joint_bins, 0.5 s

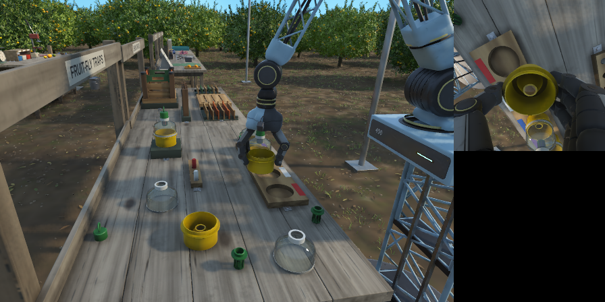R joints 6 26 -6 129 7 25 5, 546 -100 119, 1 0 -100, 92 -40 1, 88, tips 0 -57 176, 30 46 178, 0 54 178, -30 46 178. Torso joints 544. Base. Camera 758 779 518, -10 -92 -39, -100 10 1

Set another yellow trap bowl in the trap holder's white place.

161 138 133 139 128 107 97 122 128 128 128 128 128 128 128 128 128 128 128 128 128 128 128 128
